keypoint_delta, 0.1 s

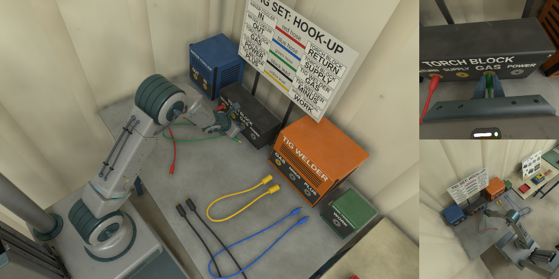R 171 924 735, 59 67 45, 61 0 -79, 15. Base. Camera 1852, 4 81 58, 100 -5 0

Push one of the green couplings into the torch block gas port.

R509501507511496490493496513 B500500500
